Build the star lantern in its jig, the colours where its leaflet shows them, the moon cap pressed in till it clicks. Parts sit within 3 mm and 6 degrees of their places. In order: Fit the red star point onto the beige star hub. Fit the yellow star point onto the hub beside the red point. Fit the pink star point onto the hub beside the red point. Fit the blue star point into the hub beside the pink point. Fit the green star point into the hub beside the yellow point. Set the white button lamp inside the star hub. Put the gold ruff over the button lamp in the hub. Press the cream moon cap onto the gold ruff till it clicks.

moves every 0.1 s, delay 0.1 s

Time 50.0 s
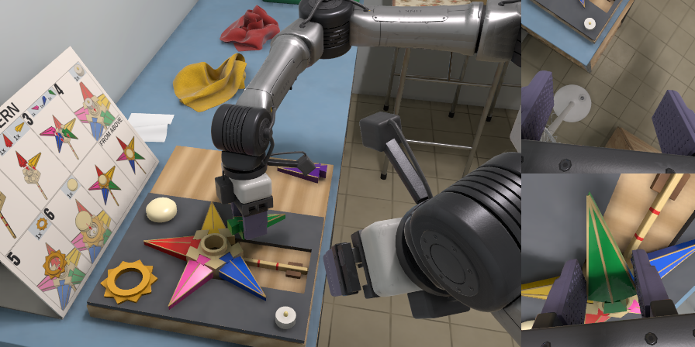C539 R495658411506599487541486410044e530601488 L529593335487582556597500522094e585594257

R500506500
R500503500
hold
hold
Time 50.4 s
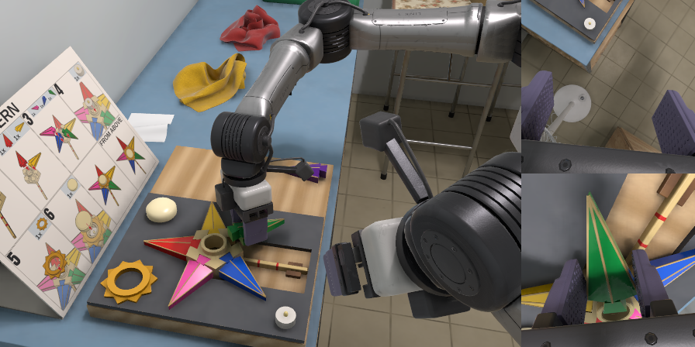C539 R495660411506599487542486410044e530602488 L529593335487582556597500522094e585594257

hold
R499501500
R499503500
R500505500
R500505500
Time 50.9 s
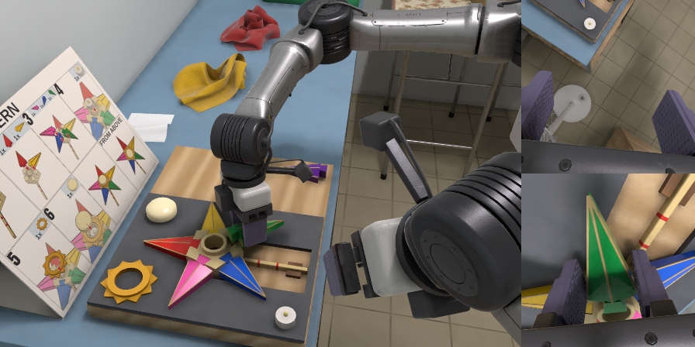C539 R495661411506599487542486410044e530603488 L529593335487582556597500522094e585594257

R500504501
R499502501
R498501502
R498501502501500500500
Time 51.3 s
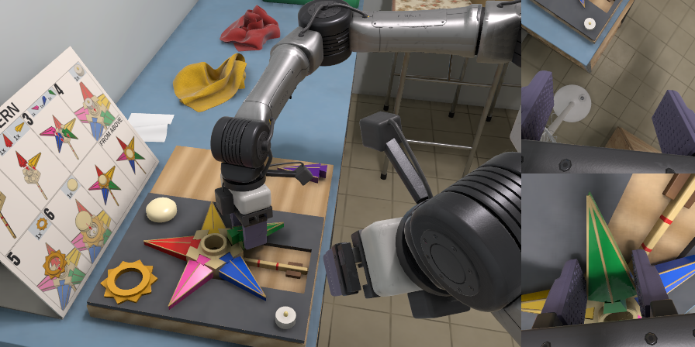C539 R494663411506599487542486410044e530604488 L529593335487582556597500522094e585594257

R499502501503500501500
R499503501505500502500
R500504501506500503500
R500505500506500503500
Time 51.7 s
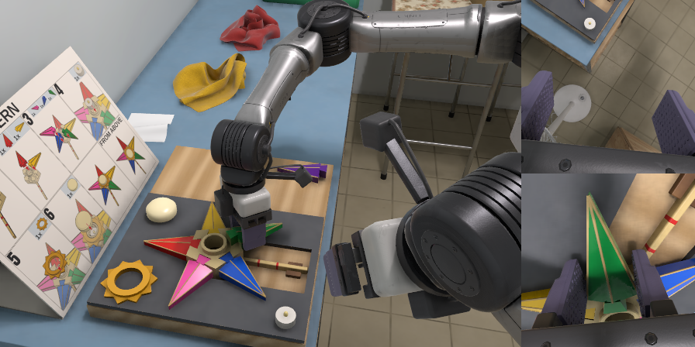C539 R494663411504600492542491410044e530603487 L529593335487582556597500522094e585594257

R500506500506500502500
R500506500505500502500
R500506500
R501505500
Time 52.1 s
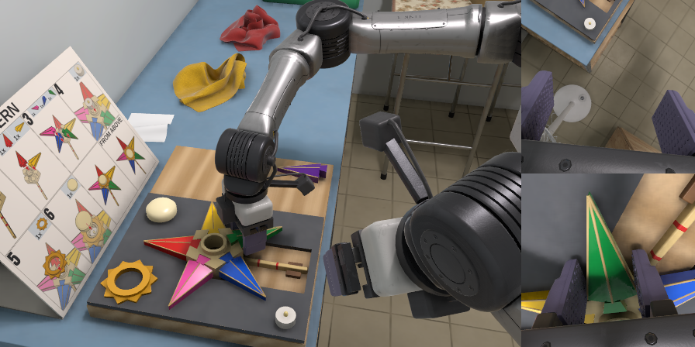C539 R494666411500600499542499409044e529602484 L529593335487582556597500522094e585594257

R501504500
hold
hold
hold
